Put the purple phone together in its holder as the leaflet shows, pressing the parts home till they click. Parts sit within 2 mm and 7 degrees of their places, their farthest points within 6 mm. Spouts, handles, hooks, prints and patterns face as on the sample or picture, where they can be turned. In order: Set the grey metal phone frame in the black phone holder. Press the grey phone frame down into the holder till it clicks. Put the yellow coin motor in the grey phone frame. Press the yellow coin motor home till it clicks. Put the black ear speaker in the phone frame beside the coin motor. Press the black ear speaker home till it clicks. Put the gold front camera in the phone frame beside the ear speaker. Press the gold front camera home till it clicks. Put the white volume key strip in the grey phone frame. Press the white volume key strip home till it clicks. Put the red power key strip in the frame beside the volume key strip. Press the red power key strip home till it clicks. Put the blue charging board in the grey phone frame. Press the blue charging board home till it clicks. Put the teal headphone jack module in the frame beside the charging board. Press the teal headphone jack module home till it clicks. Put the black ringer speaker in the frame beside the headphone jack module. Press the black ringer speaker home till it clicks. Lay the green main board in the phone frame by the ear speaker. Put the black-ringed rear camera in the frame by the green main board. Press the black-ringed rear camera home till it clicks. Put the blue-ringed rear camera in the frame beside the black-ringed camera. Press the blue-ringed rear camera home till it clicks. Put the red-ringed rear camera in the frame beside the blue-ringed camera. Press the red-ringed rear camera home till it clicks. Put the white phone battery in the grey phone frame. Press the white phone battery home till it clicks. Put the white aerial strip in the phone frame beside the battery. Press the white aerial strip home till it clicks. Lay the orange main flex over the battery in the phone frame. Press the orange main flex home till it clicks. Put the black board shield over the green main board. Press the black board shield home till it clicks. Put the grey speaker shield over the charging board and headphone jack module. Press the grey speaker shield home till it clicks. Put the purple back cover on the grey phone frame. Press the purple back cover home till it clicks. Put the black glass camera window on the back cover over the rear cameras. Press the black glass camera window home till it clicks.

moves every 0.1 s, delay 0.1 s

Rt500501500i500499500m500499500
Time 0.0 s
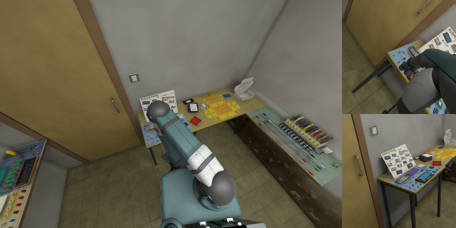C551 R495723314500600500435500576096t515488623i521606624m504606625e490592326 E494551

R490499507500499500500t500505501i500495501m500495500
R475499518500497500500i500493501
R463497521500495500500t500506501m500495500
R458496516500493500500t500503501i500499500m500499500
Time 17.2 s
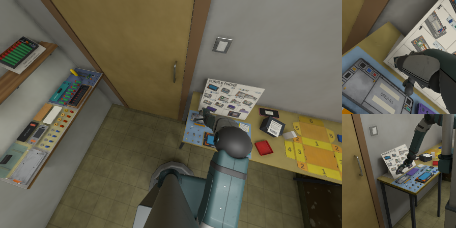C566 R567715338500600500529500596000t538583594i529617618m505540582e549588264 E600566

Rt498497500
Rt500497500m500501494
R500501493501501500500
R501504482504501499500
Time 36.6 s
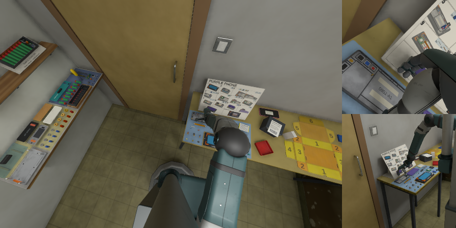C566 R570718341503600499526500596088t515495624i521598625m504598626e550592265 E600566

hold
R499500500
hold
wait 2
R498503499
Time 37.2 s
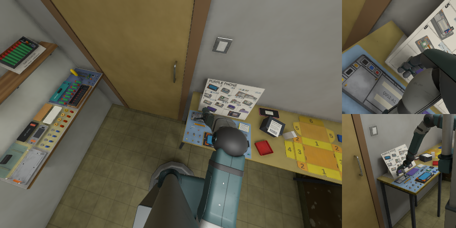C566 R568718341502600499526500597088t515495624i521598625m504598626e549592266 E600566

R496507499
R495510499500499500500
R496512499
R498510499
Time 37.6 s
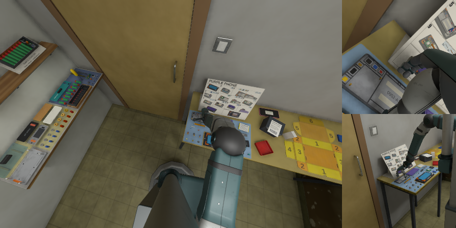C566 R567720341502600499526500597088t515495624i521598625m504598626e548594266 E600566

R499505499
R500502499
R500501500
hold
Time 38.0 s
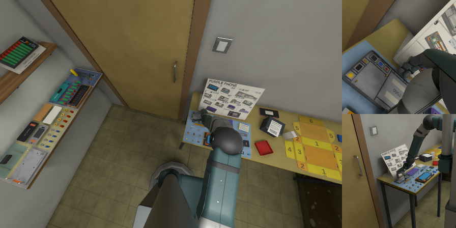C566 R566723341502600499525500597088t515495624i521598625m504598626e548596267 E600566

Rt500505500i500495500m500496500
hold
Rt500505500i500495500m500495500
Rt500505500i500495500m500495500
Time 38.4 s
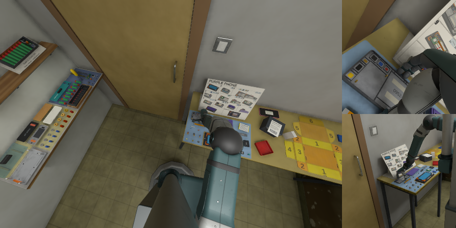C566 R566723341502600499525500597080t515499624i521594625m504595626e548596267 E600566

Rt500505500i500495500m500495500
Rt499500500i500495500m500495500
Rt500501500i500499500m500500499
Rt500509501i500495501m500499500
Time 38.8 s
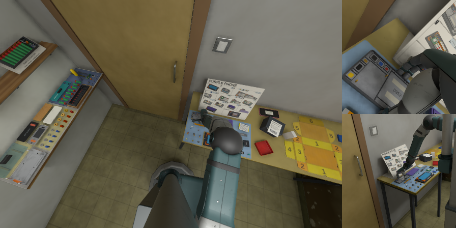C566 R566723341502600499525500597073t515502624i521590625m504590626e548596267 E600566

Rt501518500i500492500m500497499
Rt501522500i499488500m500494500
R500499500t501520500i499487500
R500496499t501519499m500493500
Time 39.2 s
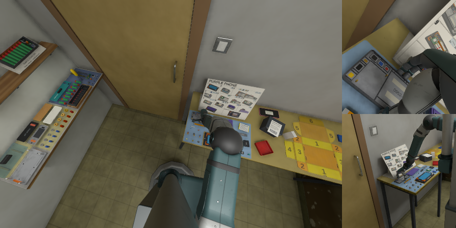C566 R566723341502600499525500597071t515504625i521590625m504590625e548596267 E600566

R499493498
R498487493
R497481487
R494480477
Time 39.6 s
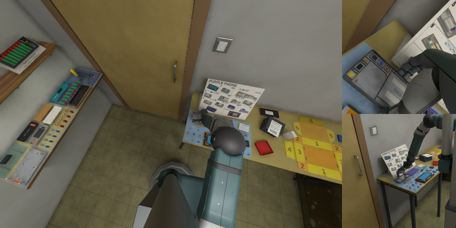C566 R565719339502600499525500597071t516504625i521590625m504590625e548593266 E600566

R492483469
R492489469
R493494475
R496498486
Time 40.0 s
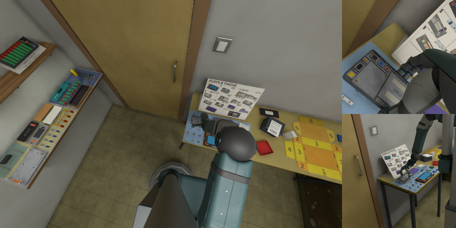C566 R562713327502600500525500597071t516504625i521590625m504590625e547582263 E600566

R499499495
hold
hold
B501500500
B509500500
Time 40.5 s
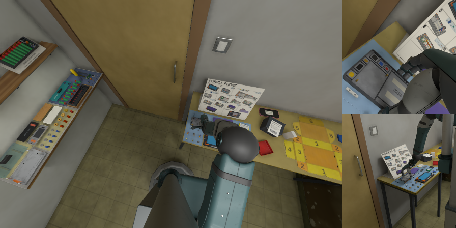C566 R562713325502600499525500597071t516504625i521590625m504590625e547580262 E600566

B522500500
B538500500
B549500500
B555500500
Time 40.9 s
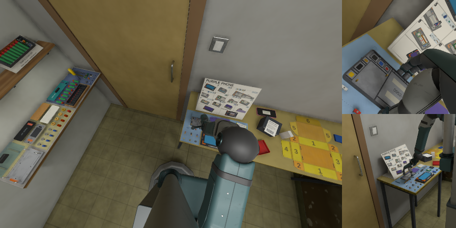C566 R562713325503600499525500597071t516504625i521590625m504590625e548579262 E600566

B555500500
B549500500
B539500500
B524500500
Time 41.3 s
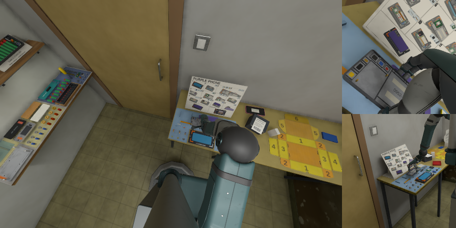C566 R562713325502600499525500597071t516504625i521590625m504590625e547580262 E600566

hold
hold
hold
hold
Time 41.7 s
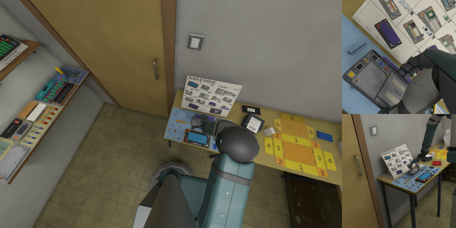C566 R562713325502600499525500597071t516504625i521590625m504590625e547580262 E600566

hold
Rt499519499i500487500
hold
hold
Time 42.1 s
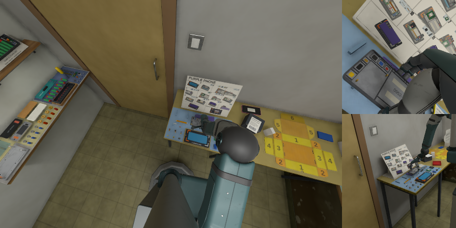C566 R562713325502600499525500597071t515504625i521590625m504590625e547580262 E600566

hold
R497501488
R493502474
R490503463t502519500
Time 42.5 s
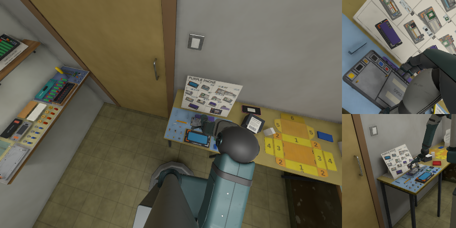C566 R561713323502600499525500597071t514504624i521590625m504590625e547579262 E600566

R489505457500500500500
R489506459
R491506465
R493508472
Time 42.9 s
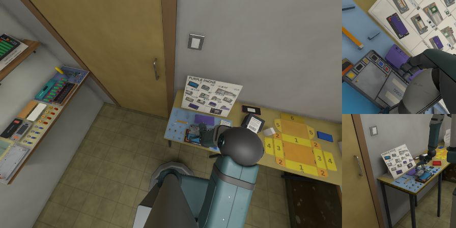C566 R557715307503600500525500597071t515504625i521590625m504590625e547576260 E600566

R495508479
R497505489
hold
hold
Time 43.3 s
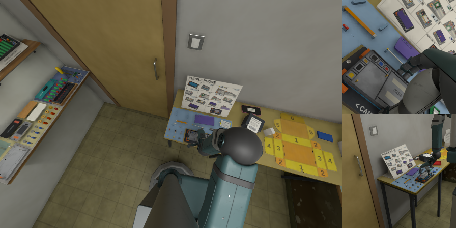C566 R555718297503600499525500597071t515504625i521590625m504590625e547577261 E600566

hold
R500503500
R500506500
R500506500500501501500
R500505500t501515500i500490500m500495500
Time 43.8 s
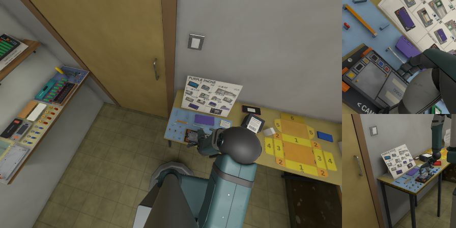C566 R555719297503600499525500597071t515504625i521590625m504590625e547579262 E600566

Rt500505500i500497500m500498500
Rt500499500i500501500m500501500
Rt500497500i500503500m500503500
Rt500496500i500504500m500505500
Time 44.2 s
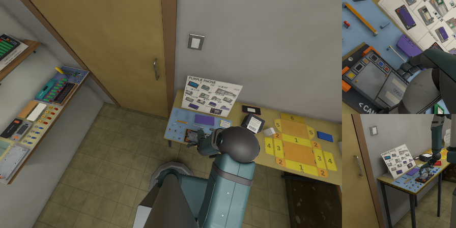C566 R555721298502600499526500597074t515502625i521591625m504591625e548580262 E600566

hold
Ri500503500
Rt500499500
hold
R500497500
R500495500
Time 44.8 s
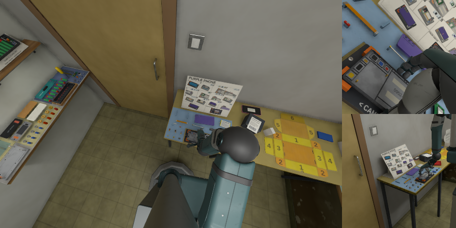C566 R555721297502600499526500597082t515498624i521596625m504596625e548580262 E600566

R500493499
R500493501501500500500
R503493507502501500500
R506494515503501500500
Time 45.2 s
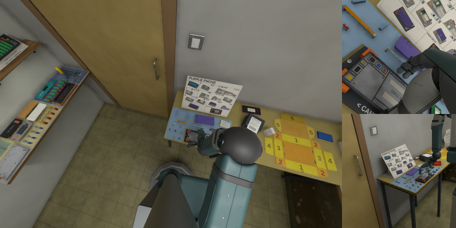C566 R555718298502600500526500596082t515498624i521596625m504596625e547578261 E600566

R509495521503501500500
R510498523504501500500
R509501520504501500500
R506503514503501500500
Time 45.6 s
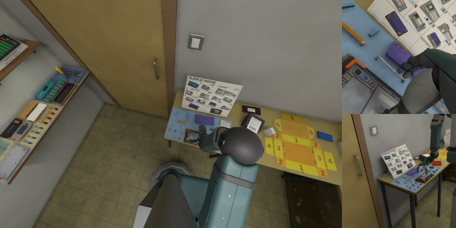C566 R558716306502600504528496596082t515498624i521596625m504596625e548578261 E600566

R503506507
R501508501
R500508499
R500510498
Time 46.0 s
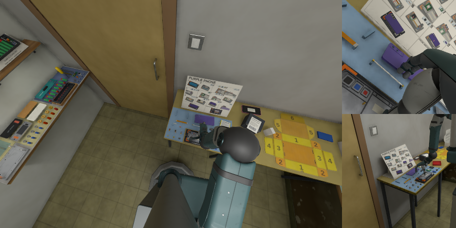C566 R560718310502600506529493595083t515497624i521596625m504596625e549581262 E600566

R500513497
R499515496
R499514496
hold
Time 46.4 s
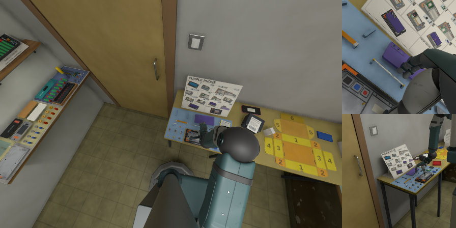C566 R560719311502600504530495595084t515497624i521596625m504596625e549581263 E600566

Rt501502501
hold
R500511495
R498501490502500499500
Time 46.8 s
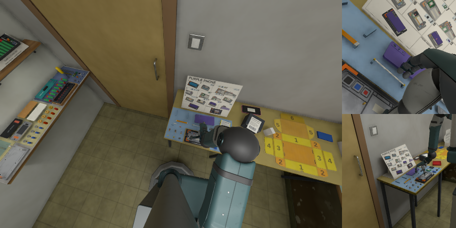C566 R560719310501600503530497595083t515498625i521596625m504596625e549581263 E600566

R496491484500500500500t501501500
R495486480499501500500
R495487478498501501500t500499499
R497493486t500498500
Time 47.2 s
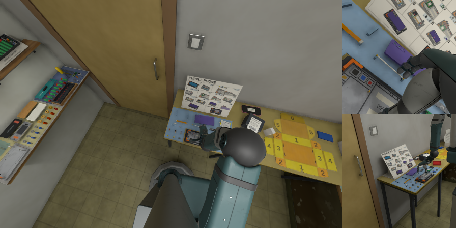C566 R558715303500600501530499595081t516499625i521596625m504596625e548576260 E600566

R499498495
hold
hold
hold
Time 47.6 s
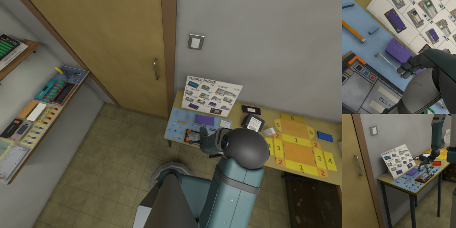C566 R557714300500600500530500595083t515497625i521596625m504596625e548574259 E600566

Rt500499500i499502500m500494499
Rt500496500i497505500m500473491
Rt500493499i495508499m501458474
Rt500493498i495507498m502460459
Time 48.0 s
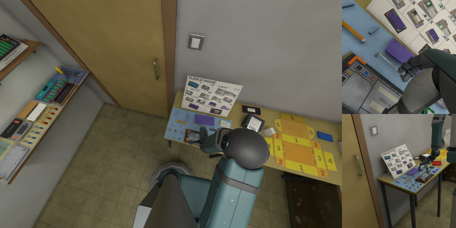C566 R557714300500600500530500595079t515494625i519600625m504577620e548574259 E600566

Rt500495499m502476461
Rt500497499m501491477
Rm500497491
Rm500499496
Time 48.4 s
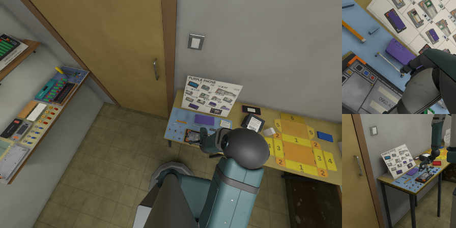C566 R557714300500600500530500595069t515488623i515602625m506544577e548574259 E600566

Rm500500498
R499500496t500515501i500490500
R496501486t500517500i500489500
R495501483t500514497i500490498
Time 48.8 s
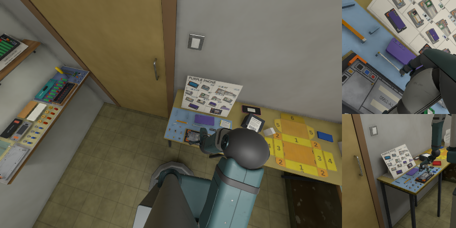C566 R557714299500600500530500595058t515496624i515595626m506544574e548574259 E600566

R497501489t500510491i500490488
Rt500512484i500488483
Rt501510486i501490485
Rt500511491i501491493
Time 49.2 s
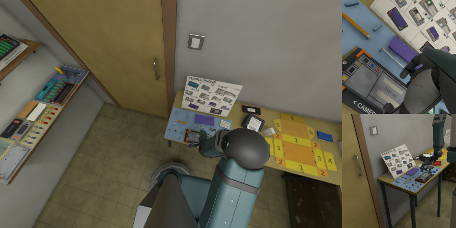C566 R556714295500600500531500595032t516514612i516579611m506544574e548574259 E600566

Rt501510497i502490499
Rt501511499i501489500 B493500500
Rt500501499i500499499m500500499 B479500500
Rt500497500i500497500m501500500 B464500500
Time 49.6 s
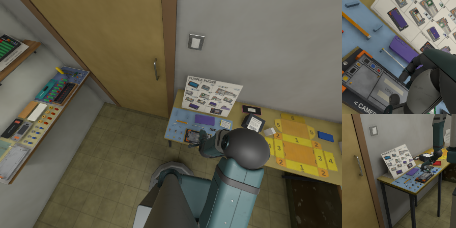C566 R555715295500600500531500595015t517526607i517567608m506544574e548574259 E600566

Rt500501500i500499500m500500501 B452500501
Rt500500499i501494499m500500499 B445500501
Rt500501500i500498500m499500500 B443500501
Rt500501500i500499500 B446500500
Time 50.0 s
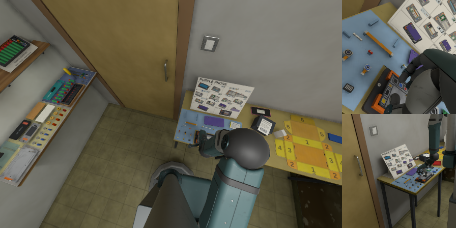C566 R556714295500600500530500595014t517525606i518565607m506544574e551574258 E600566

Rt501506499i501496498m500500499 B454500500
Rt500502500i500499500m500500501 B466500500
Rt500503499i500497499m500500499 B482500501
Rt500501501i499502501m500500501
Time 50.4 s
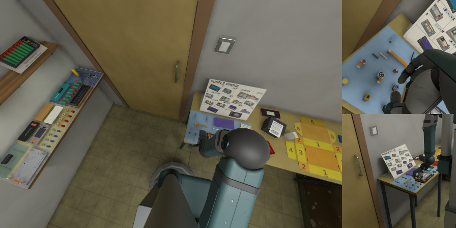C566 R556714295500600500531500595010t517528606i518563607m506543574e550574259 E600566

hold
hold
hold
hold
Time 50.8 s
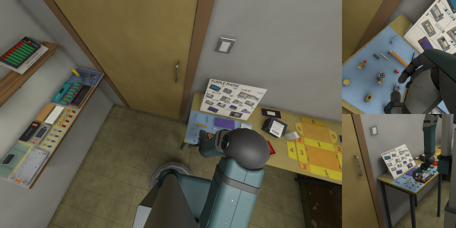C566 R556714295500600500531500595009t517529607i518564608m506543574e548574259 E600566

hold
hold
R488503500500497500500
R476506500500494500500
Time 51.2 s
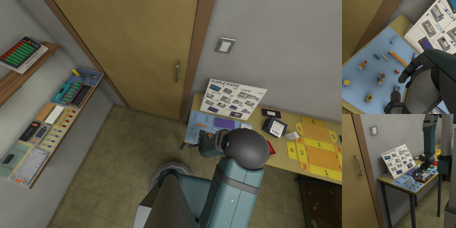C566 R555714295500600500530500595009t517529607i518565608m506543574e548574259 E600566

R470508501500492499500
R470510501500491499500
R475512501500493499500
R481511501500495500500
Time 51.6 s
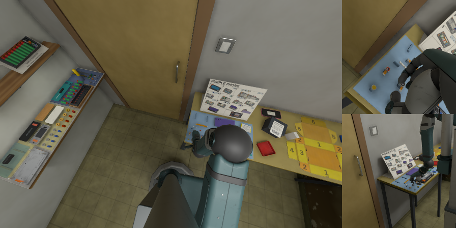C566 R544718296501600500519500598009t517529607i518565608m506543574e541577262 E600566

R489507500
R495502500500499500500
hold
hold
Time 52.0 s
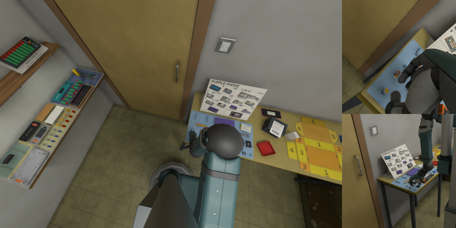C566 R540721296501600500515500599009t517529607i518565608m506543574e538580264 E600566

R498503499
R495507499
R495511500500500501500
R496512500
R498509500
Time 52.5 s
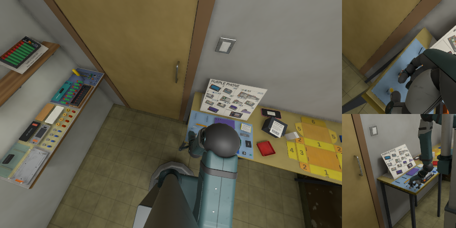C566 R538724296501600500515500599009t517529607i518565608m506543574e537583265 E600566

R499505500
hold
hold
Rt501505500i501495500
